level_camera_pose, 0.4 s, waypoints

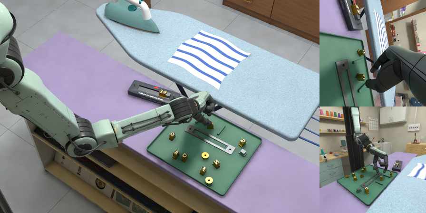R 178 1340 1079, 55 84 0, 7 -4 100, 12, tips 20 34 149, 21 78 150, 8 52 89, -13 48 80. Camera 1408, -1 76 65, 100 1 0
R544835520555584500507496600012t500500500i500500500m500500500r500500500

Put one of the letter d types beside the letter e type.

R547844520556583500506496600012m500500499r500500499
